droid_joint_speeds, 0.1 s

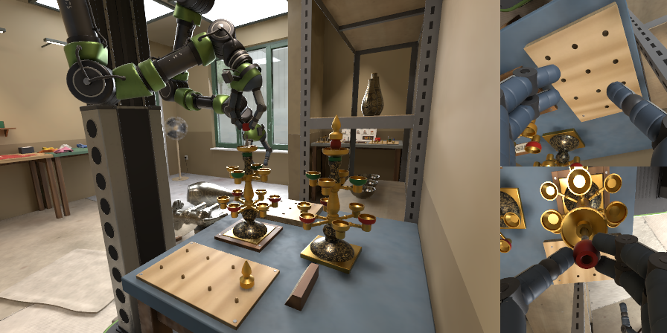R joints -42 -1 116 -26 -85 -142, 401 6 323, -1 0 -100, -100 2 1, 15, tips 0 -16 145, 12 16 146, -12 16 147. L joints -3 -33 114 -36 -57 -100, 305 240 168, 18 -10 -98, 51 86 0, 40, tips 0 29 145, 12 -28 147, -12 -28 146. Torso joints 829. Base. Camera 748 -556 333, -51 84 -19, 86 51 -3

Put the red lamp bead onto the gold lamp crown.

[0.02, -0.11, -0.14, 0.00, 0.30, 0.13, 1.00, 0.000, 0.000, 0.000, 0.000, 0.000, 0.000, 0.000, 0.000, 0.000, -0.01, 0.00, 0.00, 0.00, 0.00, 0.01, 0.68, 0.000, 0.000, 0.000, 0.000, 0.000, 0.000, 0.000, 0.000, 0.000, 0.000, 0.000, 0.000, 0.00]
